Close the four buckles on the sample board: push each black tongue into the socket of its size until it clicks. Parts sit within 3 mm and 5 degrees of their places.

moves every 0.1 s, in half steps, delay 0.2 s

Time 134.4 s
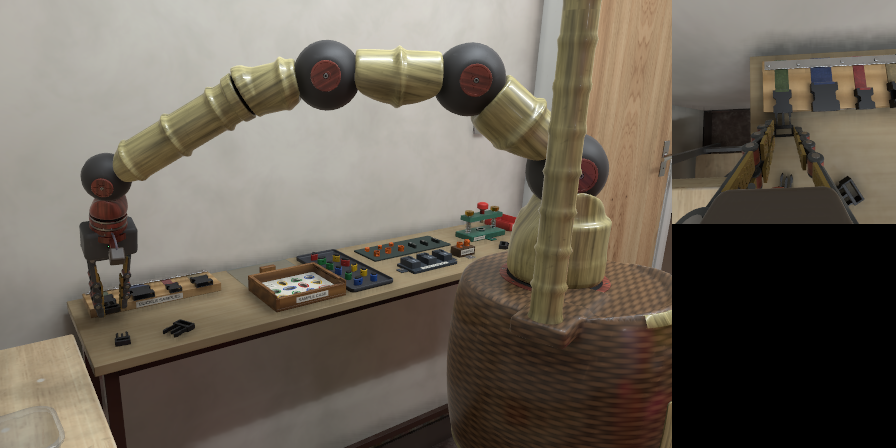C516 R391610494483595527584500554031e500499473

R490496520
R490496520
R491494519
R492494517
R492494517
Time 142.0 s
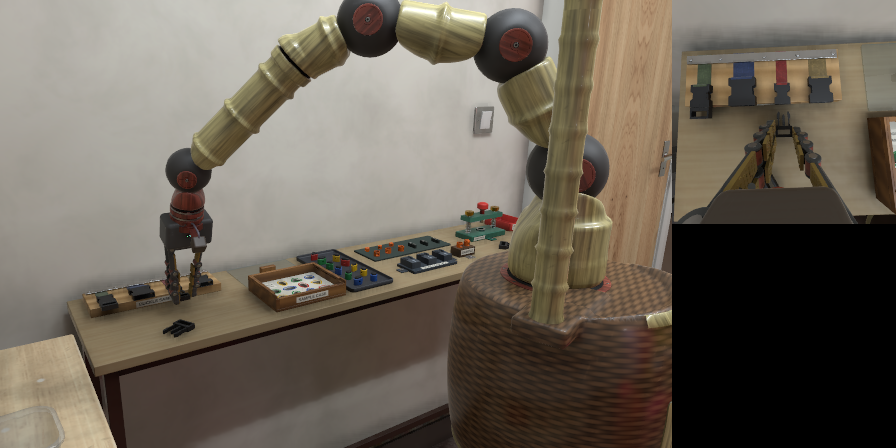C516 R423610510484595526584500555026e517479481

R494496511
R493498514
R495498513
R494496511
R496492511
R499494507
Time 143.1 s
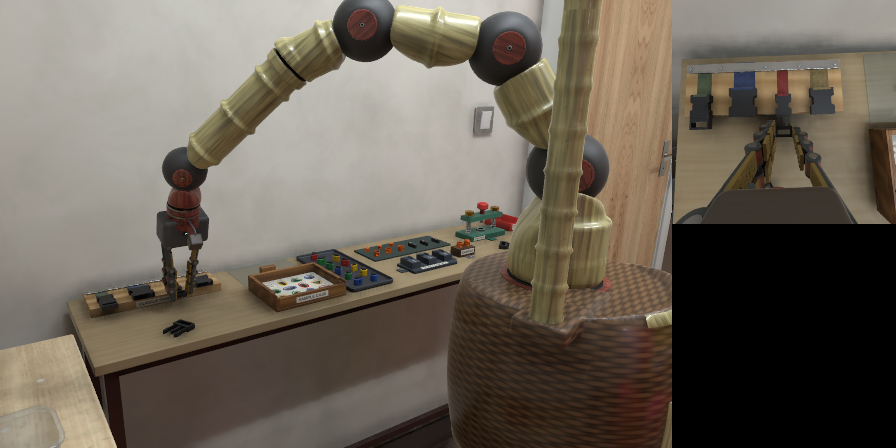C516 R420610514484595525583499555026e515480483

R491496518
R491496518501498502500
R492496517
R492496517
R491496518
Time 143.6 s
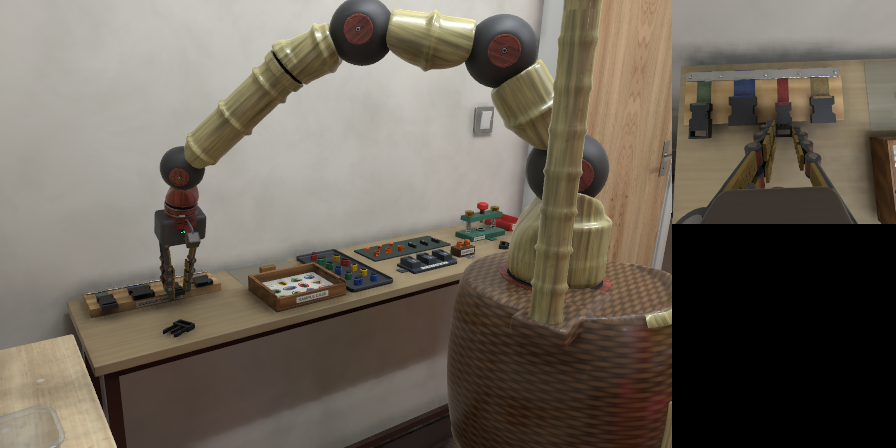C516 R418610517484595525583499556026e514482485

R489496518
R489496518
R490496516
R495496509
R501496502
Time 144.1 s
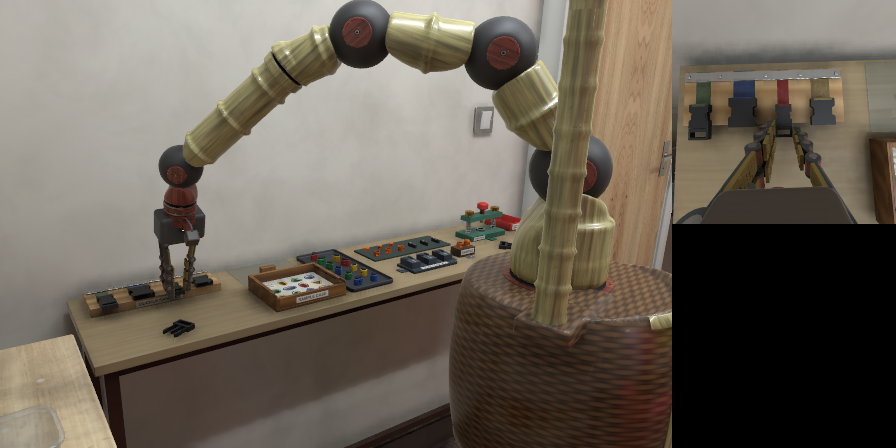C516 R418610518485596524583499556026e513483486

R503496496
R505496496502500504513
hold
R505496497
hold
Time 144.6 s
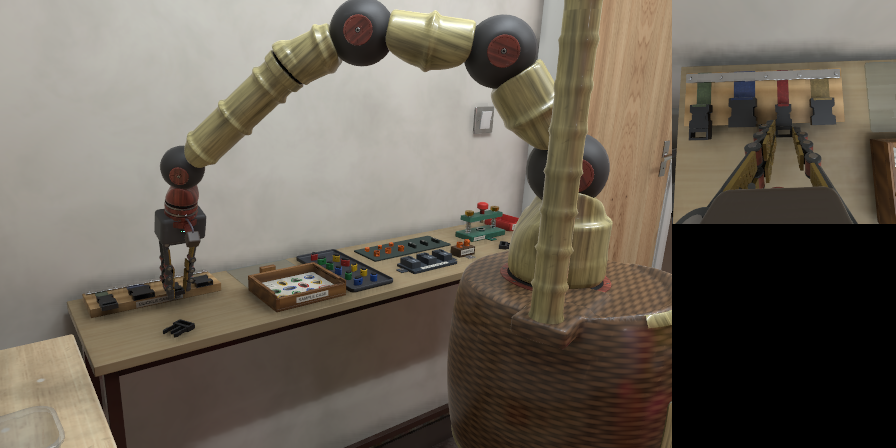C516 R418610518484595525583500556026e514482485

hold
R505496497500500500500
hold
hold
hold
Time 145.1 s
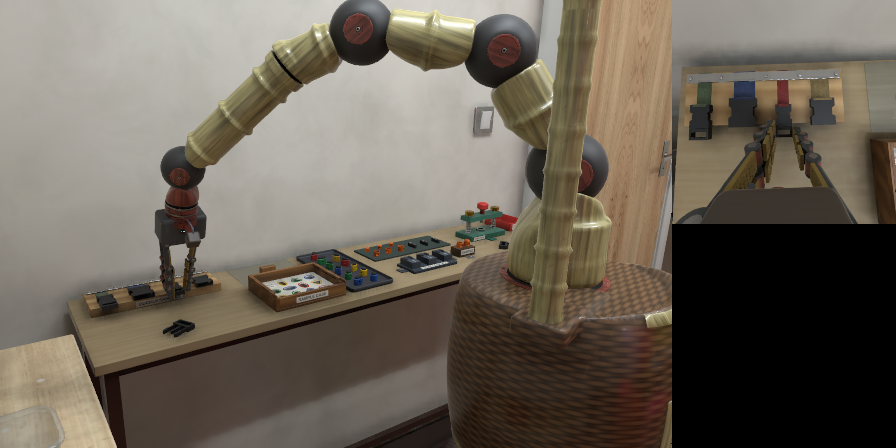C516 R418610518484595525583500556028e514482485

hold
hold
hold
hold
R507486492
R514478482500498500514
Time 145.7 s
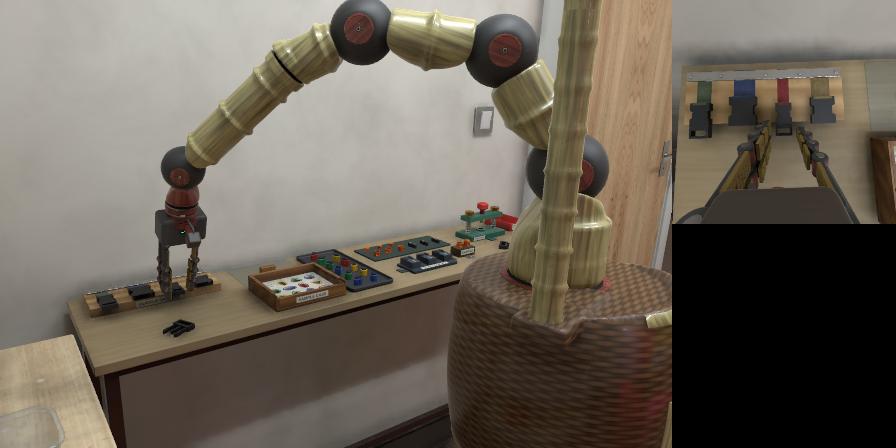C516 R418610517483595525583500556039e514482485

R521474466501490502500
R529478453500478500500
R526486457500460500500
R519492469500446500500
R514498478500434500500
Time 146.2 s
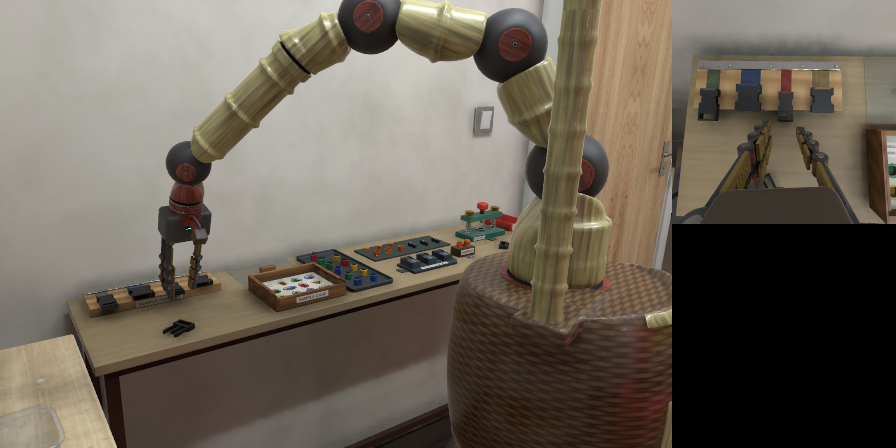C516 R422607511481595524579500562039e518476482

R510498480498428501500
R511496482499428503500
R513496481501430502500
R512496479500430500500
R512496479500428500500
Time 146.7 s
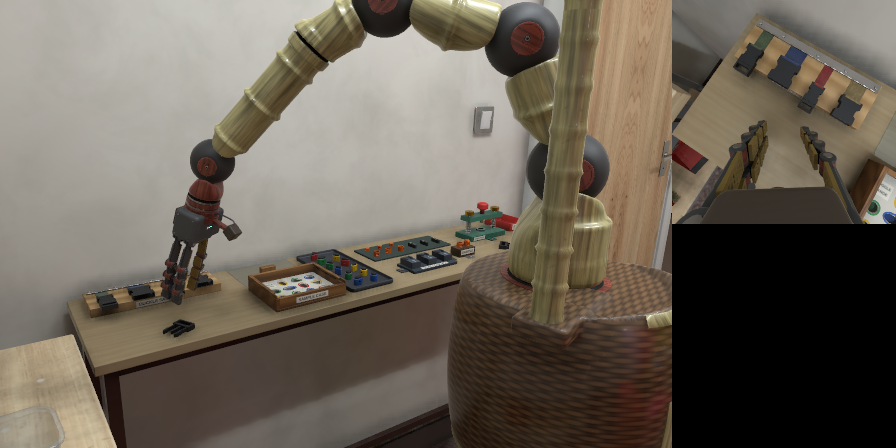C516 R425606504470595510533500594053e523470483

R513496481498426501500
R514496478499422503500
R514496478499418503500
R515498475501416502500
R515502475500418500500
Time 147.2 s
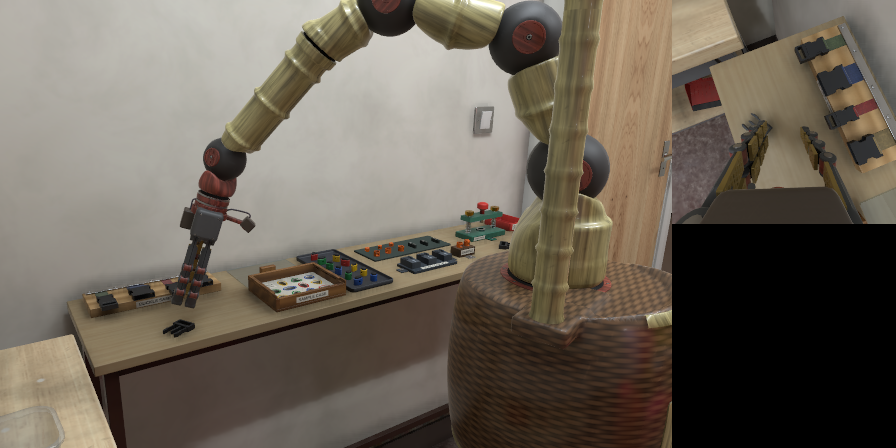C516 R427606499470595492476501597053e526470488

R513506476500428500500
R510506480498442501500
R507504488499460503500
R505502496501474502500e486526504
hold
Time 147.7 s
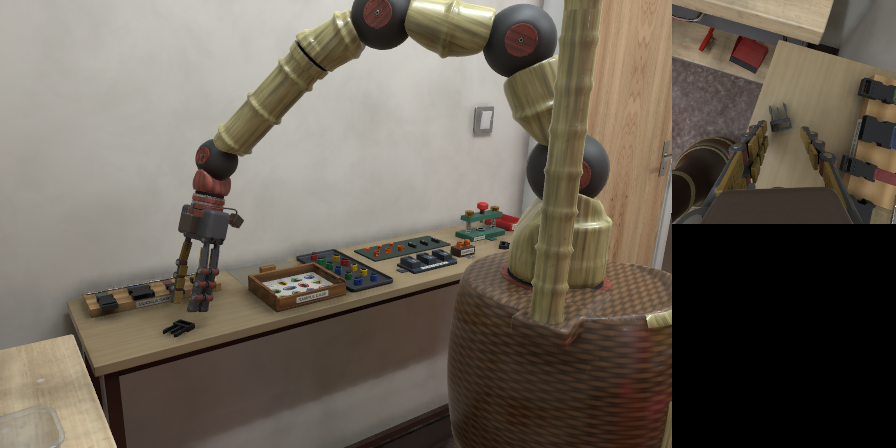C516 R430608493482595473417501556053e522476490

R504500498
hold
hold
hold
R503498501
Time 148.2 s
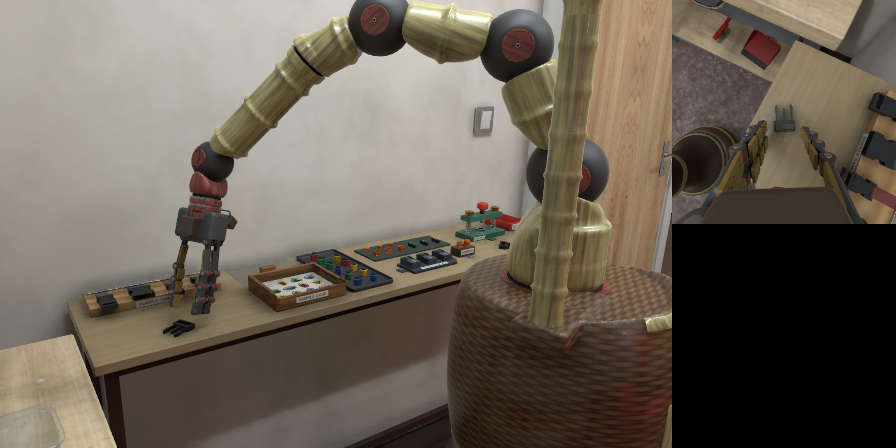C516 R430609492485595471411500546053e522478491

R501508497
R497518495
R497524493
R497520493498500501460
R502514495498500501460
R503504496500500500460
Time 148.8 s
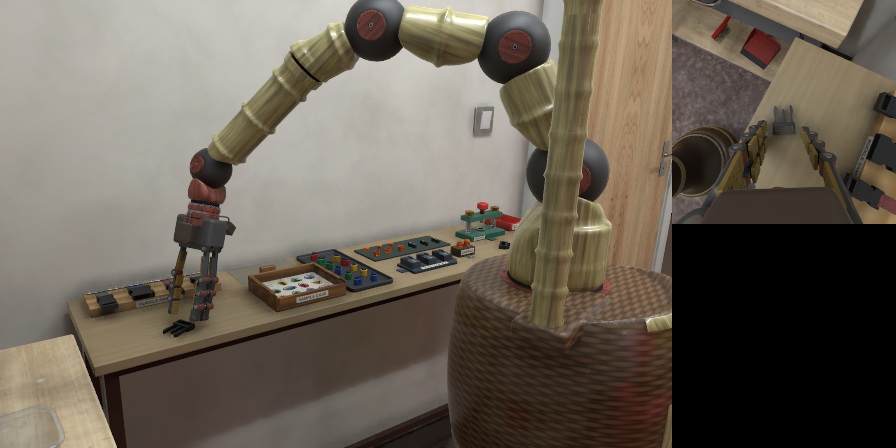C516 R429613491485595471412500547053e520480490

R502498499
hold
R503496501500500500460
R503496501500500500460
R503496501500500500461
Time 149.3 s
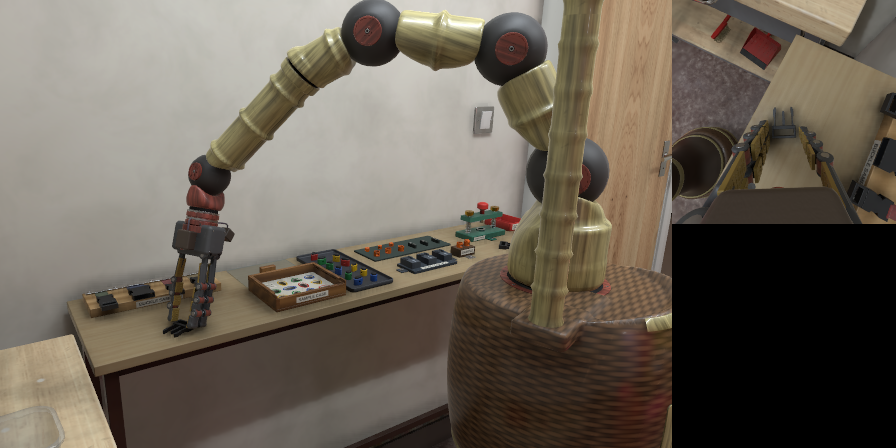C516 R429615490485594471412501547044e519482490

hold
hold
hold
hold
R504484500
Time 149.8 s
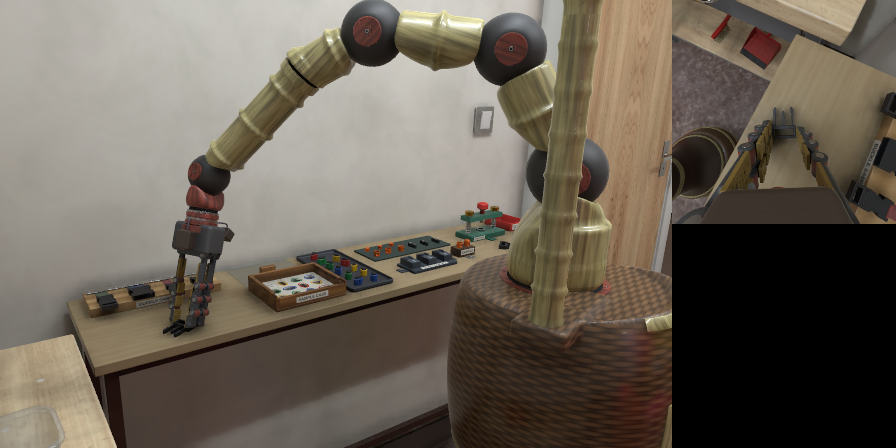C516 R429615490486595471412501547038e519482490

R506472504499502503500
R513468523501512502500
R523474540500524500500
R521482541499540498500
R517492532499554498500
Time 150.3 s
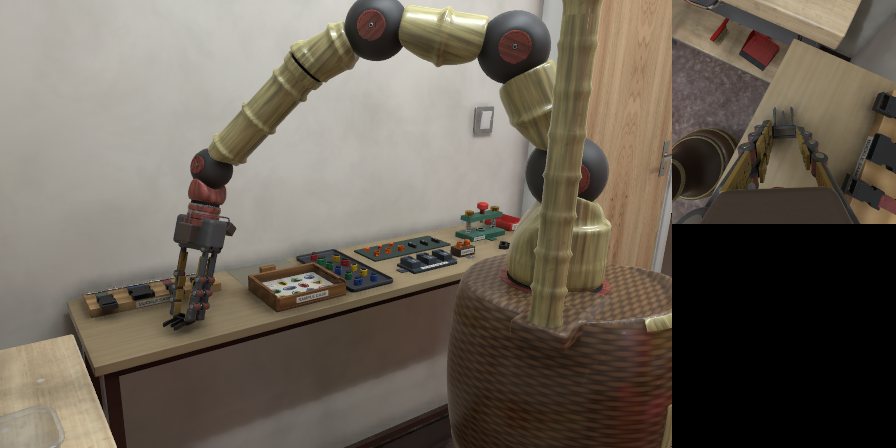C516 R430611492484594471413500549038e521479491

R511498524500568500500
R510498522500576500500
R513494523502582499500
R514496525502582499500
R512496521500574500500
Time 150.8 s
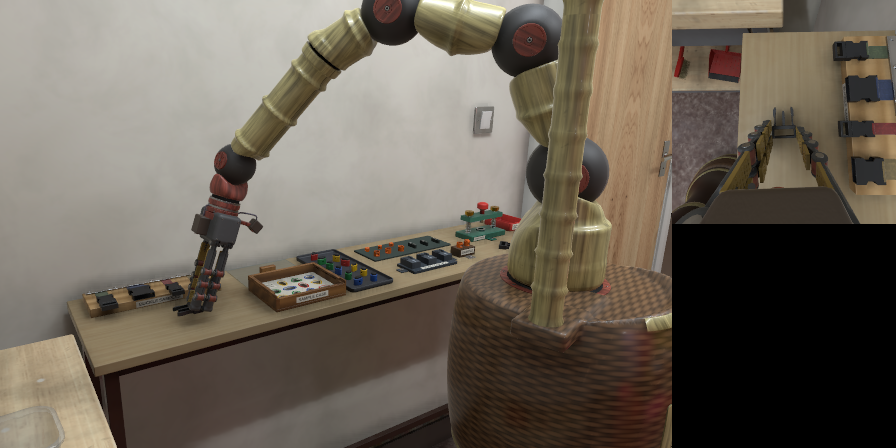C516 R433610500472594482448501586038e528473491

R509496520500566500500
R509498520500562500500
R510498517500560500500
R511496515500560500500
R512496516500562500500
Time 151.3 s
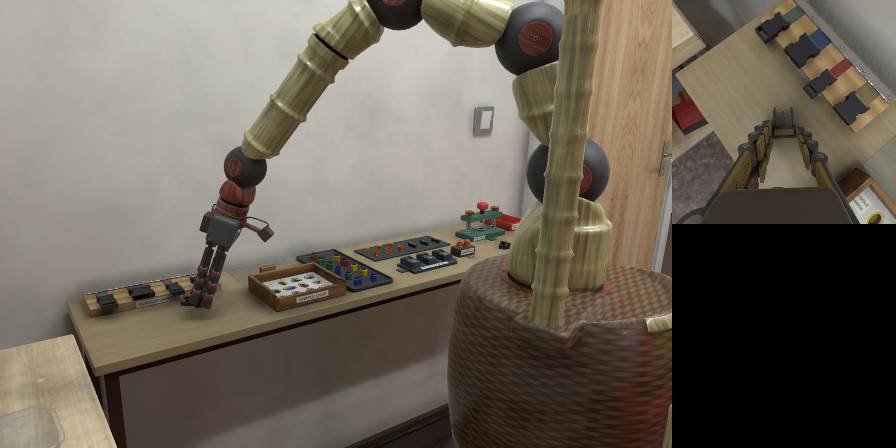C516 R436610506468595503510500600038e529467487

R512496521500566500500
R511496524500570500500
R509496524502566499500
R507496525502558499500
R505496524500542500500
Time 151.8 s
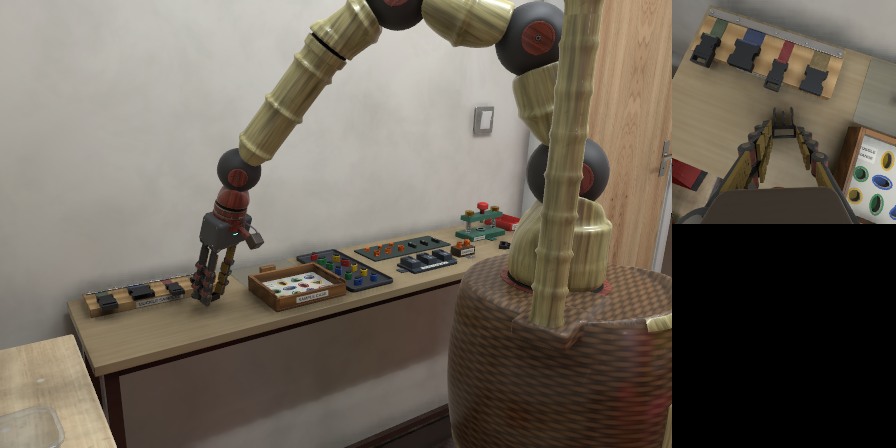C516 R438610511474595520561500579038e528468483

R501496522500526500500
R499498516
R498496510501502502500
hold
hold
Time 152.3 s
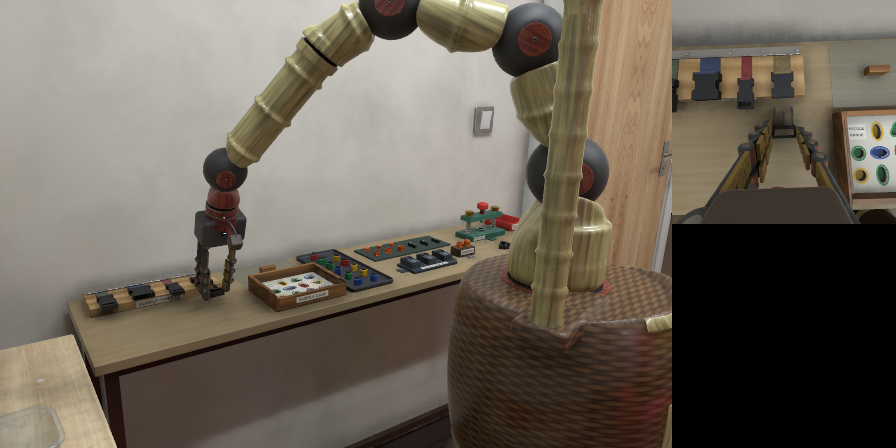C516 R438610516483595527583499555038e526472483

hold
hold
Re496518500
hold
hold
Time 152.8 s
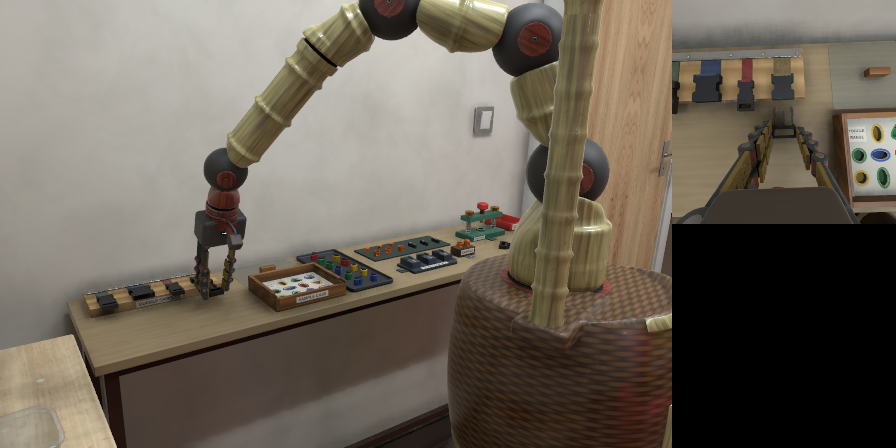C516 R438610517482594528583500555038e526472484

hold
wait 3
R499496507500502500500
R493498514
R492498517498502501500
R493496514
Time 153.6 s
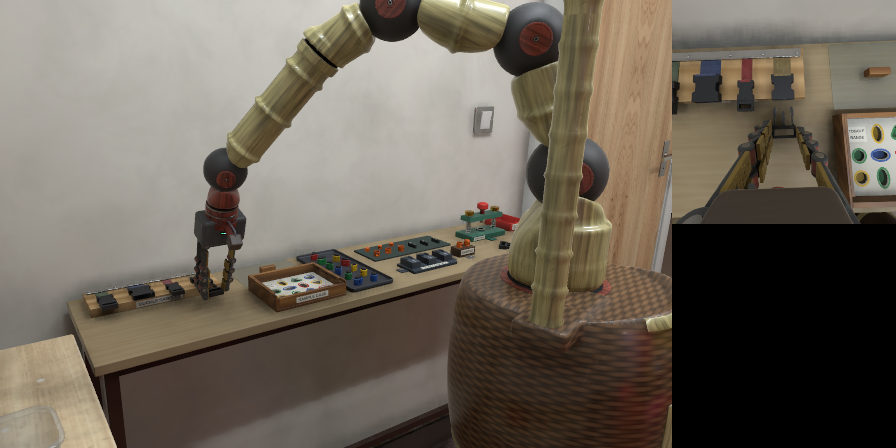C516 R437610517482594528584499555038e526472484

R494494511
R498496510
hold
R501496502
hold
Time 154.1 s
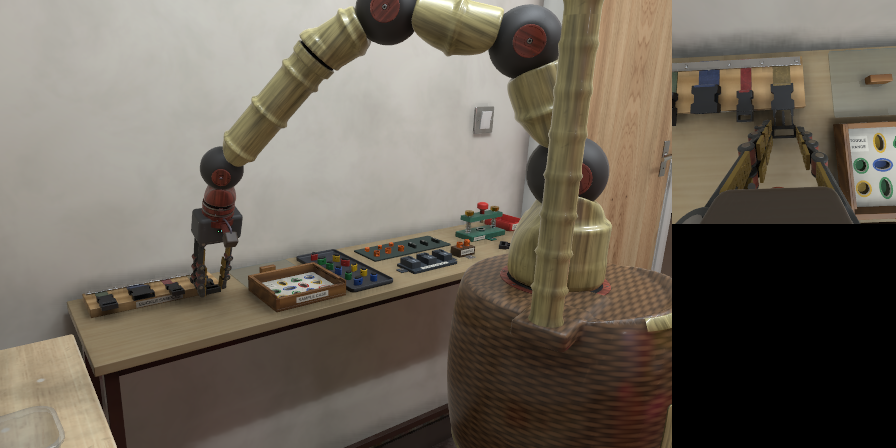C516 R435610521482595527584500554038e524474486

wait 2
R498496510
R491496519
R488496526
R488496526
R489496523
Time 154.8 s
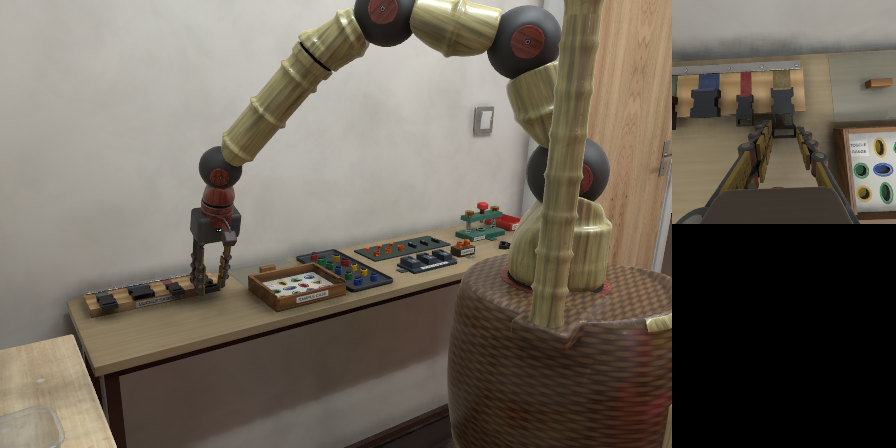C516 R434610523482595527584500554038e524474487

R492496517
R491496518503500501500
R490496520
hold
hold
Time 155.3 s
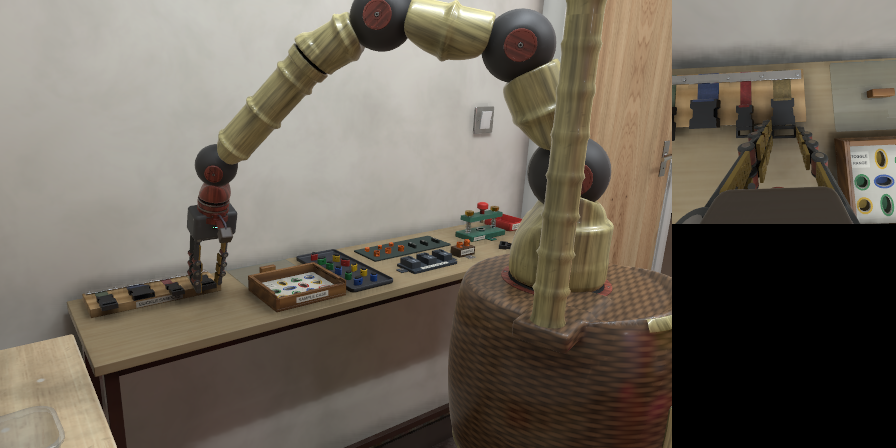C516 R432610526483595526584500554038e521476489

R496496511
R501496502
R504496498
R507496497504500503513
R507496497
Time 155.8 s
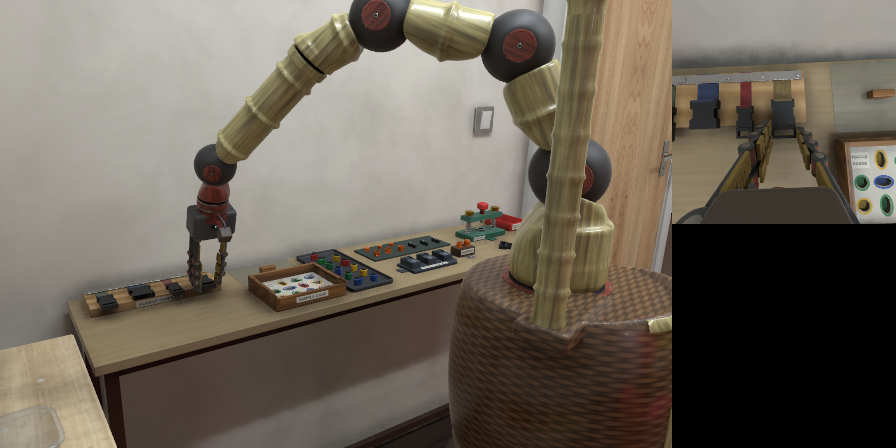C516 R431610526484595526584500554038e521476489

hold
hold
hold
R505496497
hold
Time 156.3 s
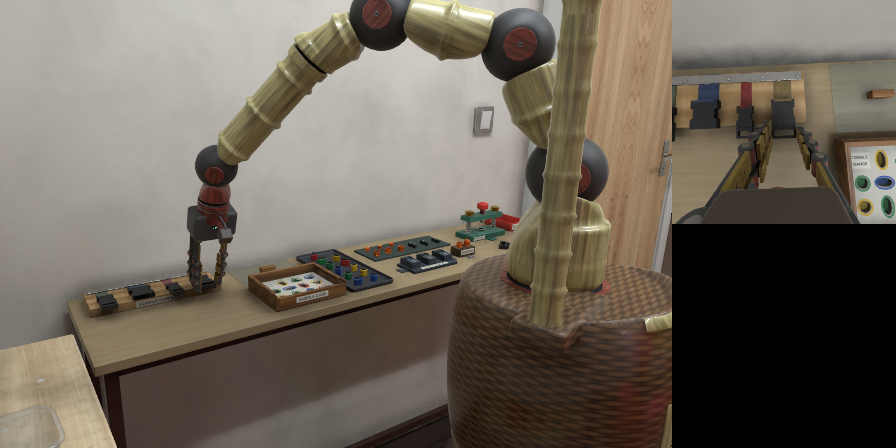C516 R432610526483595527584500554039e522476489

hold
hold
hold
R508486494
R515472491500502500508
R522450494500506500500
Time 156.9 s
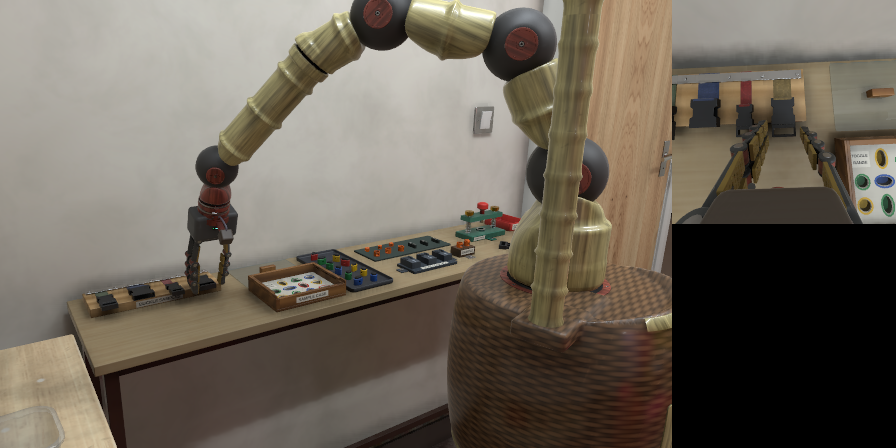C516 R432610526482595528584500554051e522476488

R529432506500512500500
R545412530501520506500
R565406549503528512500
R591424563505534515500
R609452568507540519500
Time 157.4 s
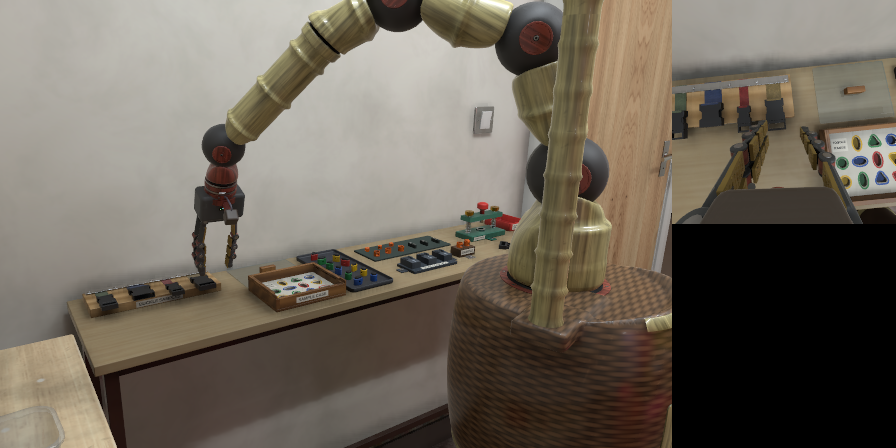C516 R438597527483594529588501547053e531466487

R621480569508542516500
R623492569506542513500
R624498568503542507500
R625500570500542504500
R627498569498542501500
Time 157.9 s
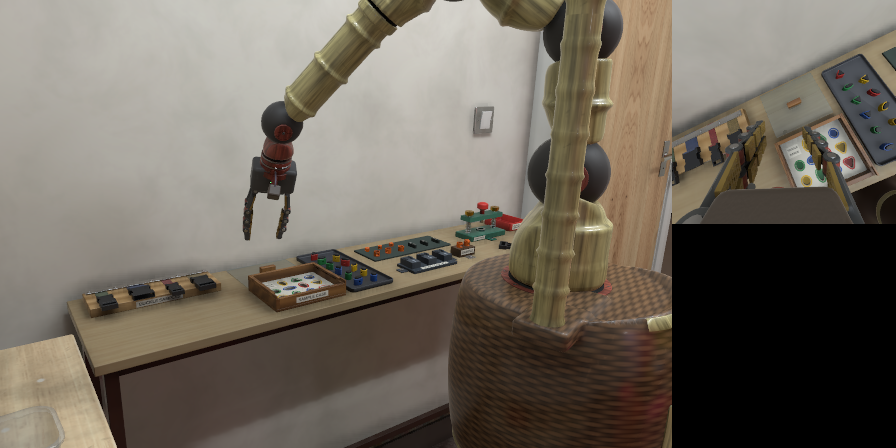C516 R465586544481590540598513516059e553456488

R627498569498544501500
R626498567500544500500
R628498566500542500500
R628498566499542498500
R627498569498542501500
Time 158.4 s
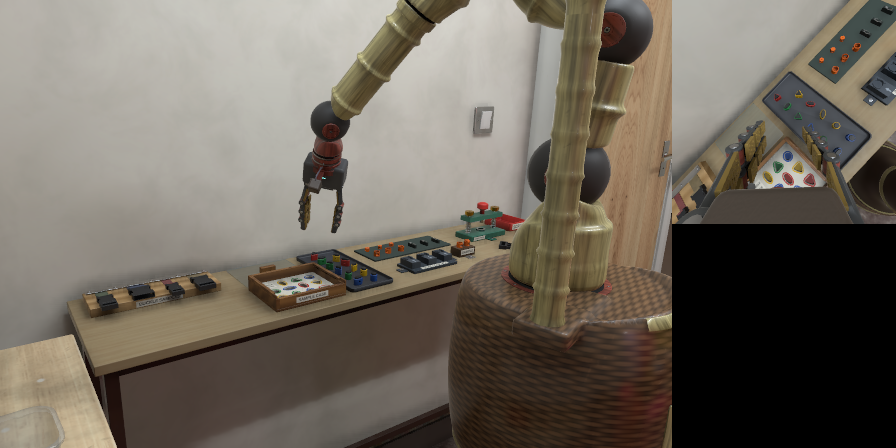C516 R496586561494590544596517479059e567453490

R627500569501544502500
R627498569504544503500
R629496568504542503500
R629496568504542503500
R628498566505542502500
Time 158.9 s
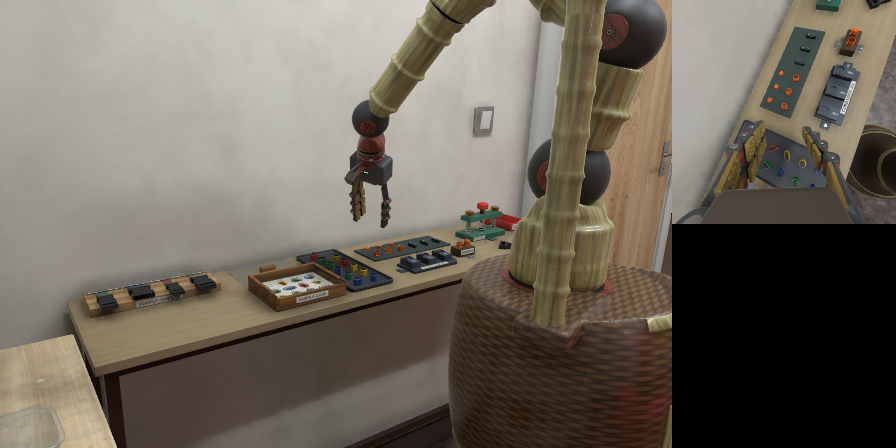C516 R528587578508590543582519446059e576452494

R626500567504542500500
R626498567505542502500
R627498569505542502500
R628496566508542503500
R628496566508542503500
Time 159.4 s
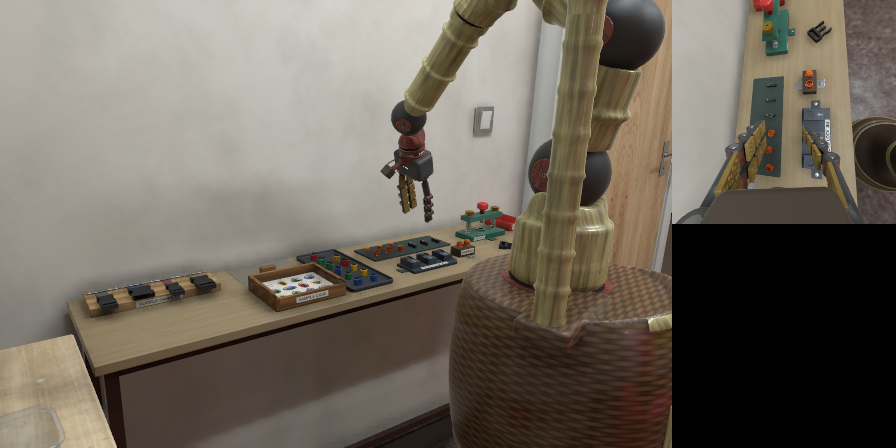C516 R560587595520590540556523420059e583454500

R625496565508542503500
R626496567504542503500
R625498565496542502500
R623502564487542501500
R608510556481542502500
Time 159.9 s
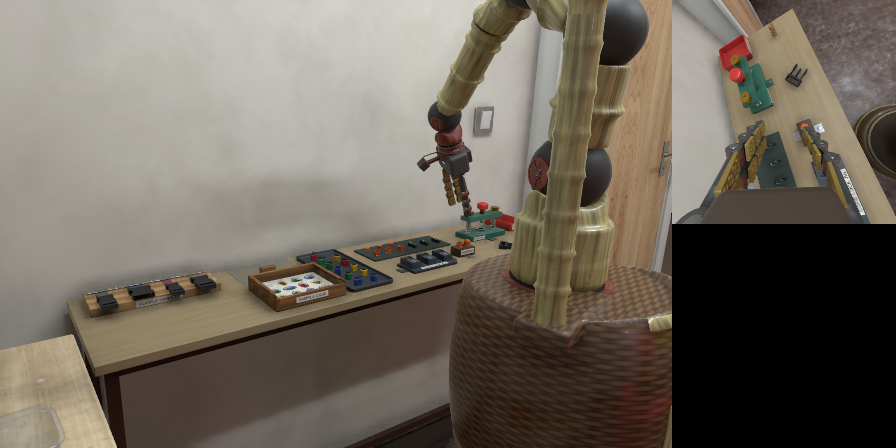C516 R589587610529589535526528408059e590457510

R589520544478542504500
R559532528476540505500
R534542515478540504500
R515538504481536502500
R508528498485530500500
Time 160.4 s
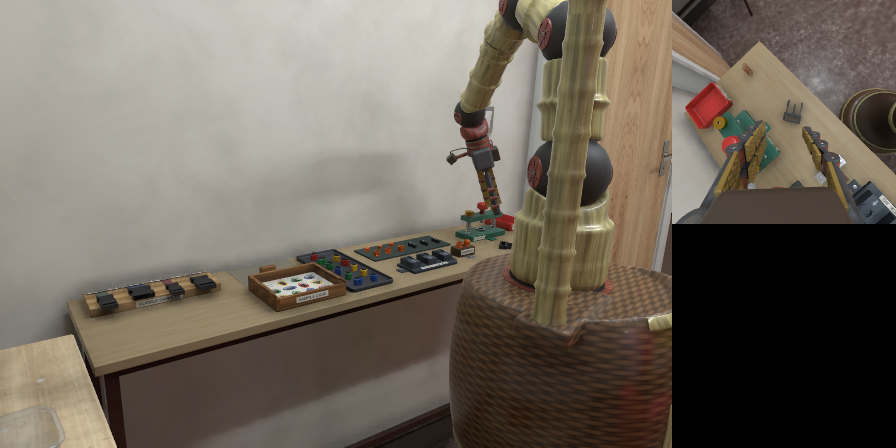C516 R617591625534594505485511402059e597466534

R505514496492520502500
R502506495498512501500
R502500495
hold
hold
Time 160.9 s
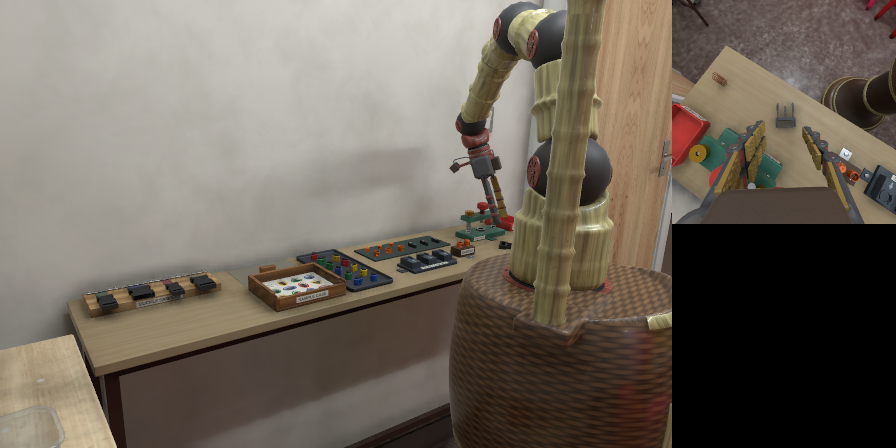C516 R619598626532594486462499407059e598476546

hold
hold
hold
R497496495
hold
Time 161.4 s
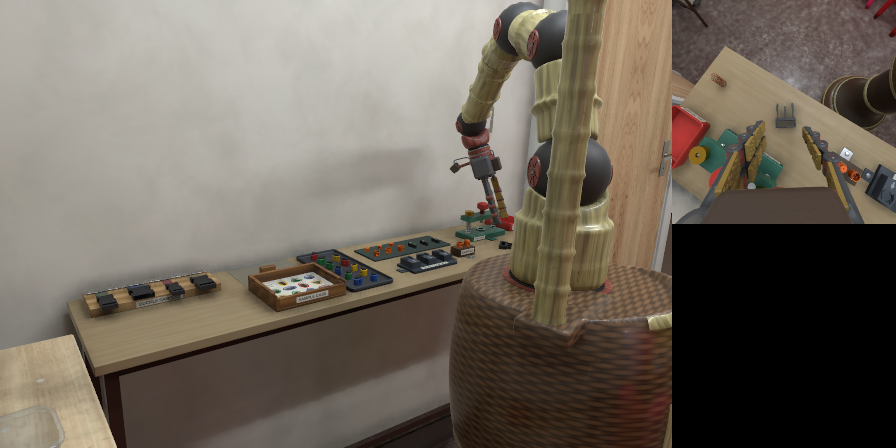C516 R619598626532594486462499407059e598476547

hold
hold
R500510496
R501522493
R502534490
R503534492
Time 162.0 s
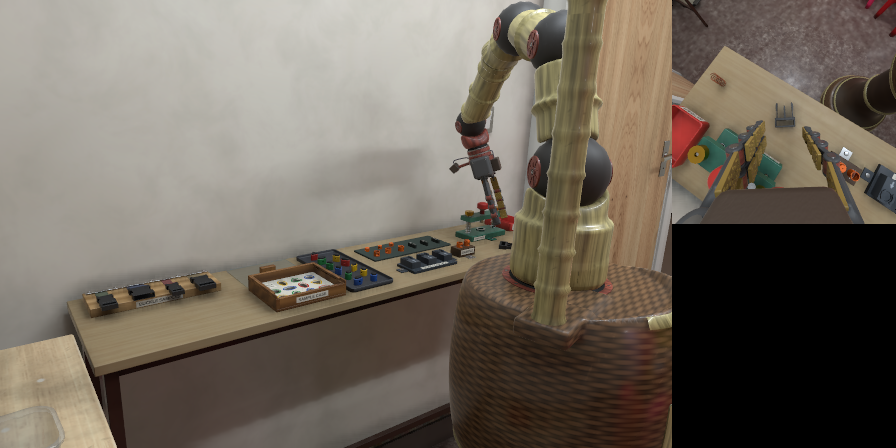C516 R619599626532594487462500407059e598476547

R503530492
R504518494
R502508495
R503504496
hold
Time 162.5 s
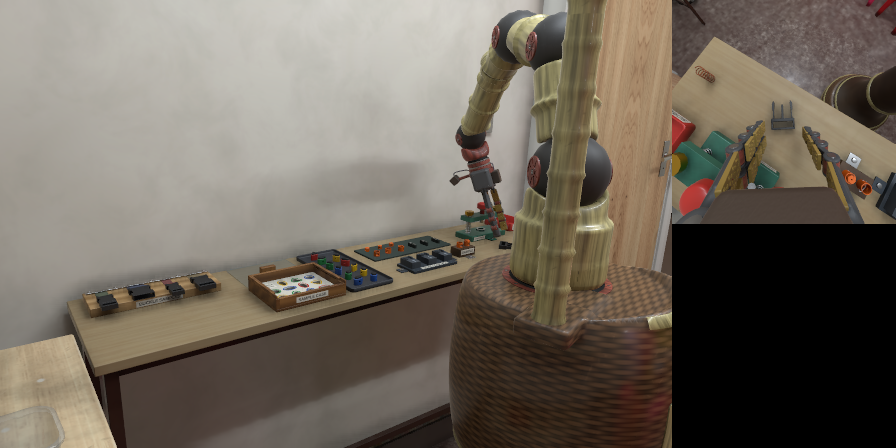C516 R619607624532594486462499407059e599480549

hold
hold
R505502496
R506510495
R511518495
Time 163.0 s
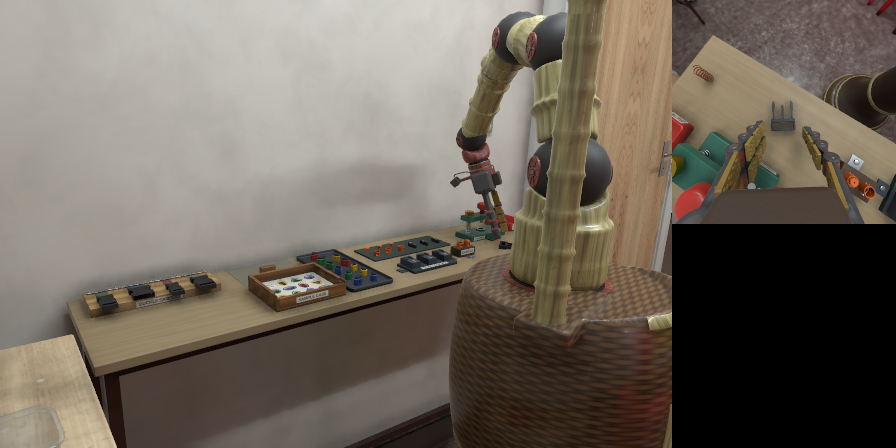C516 R620609624532594487462500407059e599480549

R514522496500498500500
R511520495
R506514495502500499460
R503506496502500499460
R503502496500500500460
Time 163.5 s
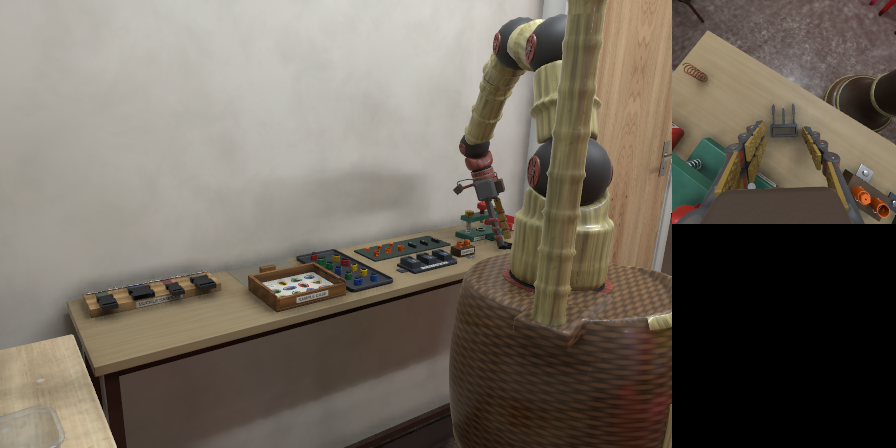C516 R622614624532594487463499407059e600483550

hold
hold
R499496498502500499460
R498496496500500500460
R500496496500500500460
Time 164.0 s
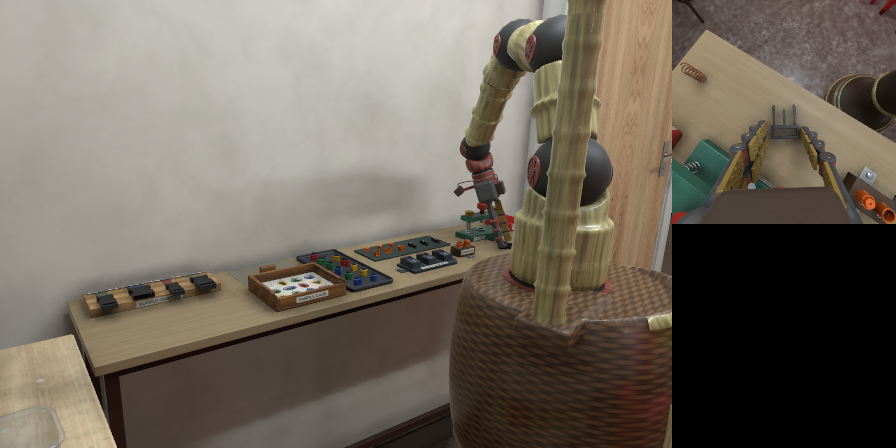C516 R623615624532594487463500407048e600484551

R501496497500500500490
R501496497500500500490
R501496497500500500490
hold
hold
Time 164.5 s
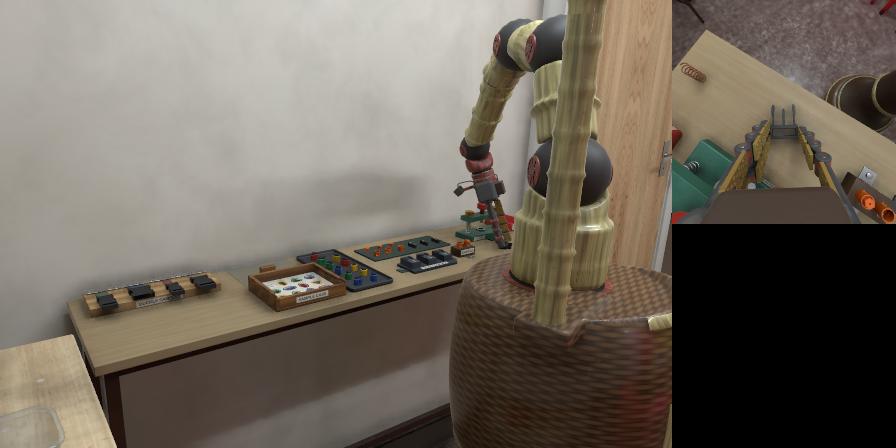C516 R623615623532594487463500407044e600483551

hold
R498496496
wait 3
R501486497
R501472497501498502500
R501450497501494502500
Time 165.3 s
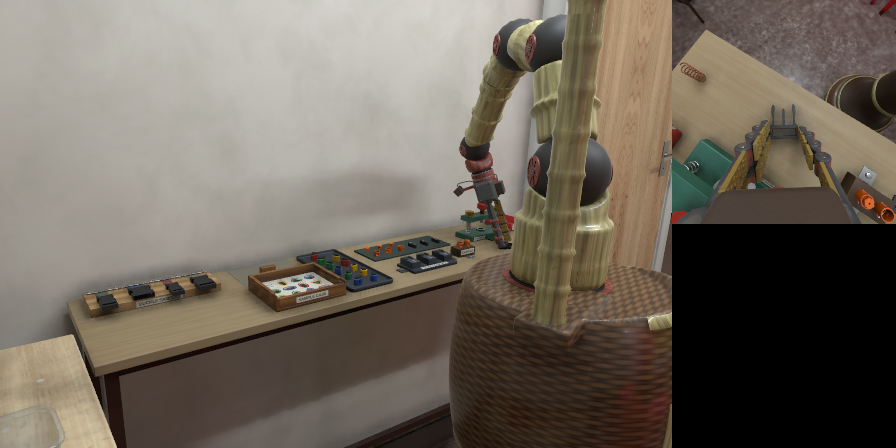C516 R623615623532594487463500407044e600483551

R498434496502490499500
R496416495505482497500
R486406489512474497500
R453406469519468498500
R416418447522464496500
